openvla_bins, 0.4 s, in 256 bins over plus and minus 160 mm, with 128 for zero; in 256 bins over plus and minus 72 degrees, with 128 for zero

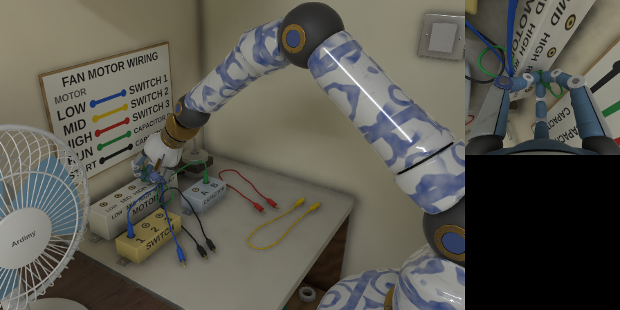R -214 45 1025, -53 54 65, -65 -76 11, 8, tips 0 -14 145, 11 0 143, -10 2 143. Base. Camera 586, 0 -89 -45

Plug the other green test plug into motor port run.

128 123 125 128 128 128 65 128 122 129 155 143 142 103 142 142 128 128 128
